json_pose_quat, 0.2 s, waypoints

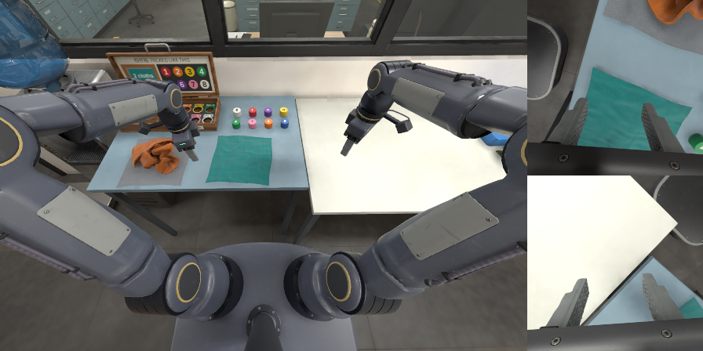R 442 -281 1011, 0 0 -100, -72 70 0, 60. L 458 239 973, 9 0 -100, 96 27 8, 60. Base. Head 0 58. Camera 41 -2 1474, 53 0 -85, 0 -100 0
{"right": {"position": [0.442, -0.281, 1.011], "rotation": [0.001, 0.390, -0.921, -0.001], "gripper": 0.060}, "left": {"position": [0.458, 0.239, 0.973], "rotation": [0.035, 0.605, 0.795, 0.026], "gripper": 0.060}, "base": [0.000, 0.000, 0.000], "head": [-0.001, 1.011]}

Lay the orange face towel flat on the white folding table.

{"right": {"position": [0.443, -0.281, 1.011], "rotation": [0.001, 0.389, -0.921, 0.000]}, "left": {"position": [0.459, 0.239, 0.972]}, "base": [0.008, 0.045, 0.001], "head": [-0.002, 1.011]}
